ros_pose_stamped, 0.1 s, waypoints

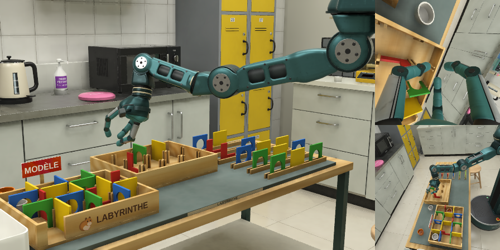R 740 154 139, 58 13 -81, 79 -34 51, 33, tips 0 -25 152, 21 12 153, -21 12 152. Base. Camera -269 1265 486, 54 -81 -20, -83 -56 0
pose: {position: {x: 0.7404, y: 0.1542, z: 0.1389}, orientation: {x: 0.766, y: 0.562, z: 0.285, w: 0.126}}
gripper: {position: 0.0333}
thumb: {thumb_x: 0.0000, thumb_y: -0.0253, thumb_z: 0.1519}
index: {index_x: 0.0215, index_y: 0.0124, index_z: 0.1525}
middle: {middle_x: -0.0215, middle_y: 0.0124, middle_z: 0.1519}
base: {forward: 0.0000, left: 0.0000, turn_left: 0.000}

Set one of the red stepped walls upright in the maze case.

pose: {position: {x: 0.7394, y: 0.1550, z: 0.1386}, orientation: {x: 0.873, y: 0.374, z: 0.309, w: 0.058}}
gripper: {position: 0.0331}
thumb: {thumb_x: 0.0000, thumb_y: -0.0261, thumb_z: 0.1525}
index: {index_x: 0.0217, index_y: 0.0123, index_z: 0.1518}
middle: {middle_x: -0.0216, middle_y: 0.0120, middle_z: 0.1511}
base: {forward: -0.0002, left: 0.0000, turn_left: 0.000}
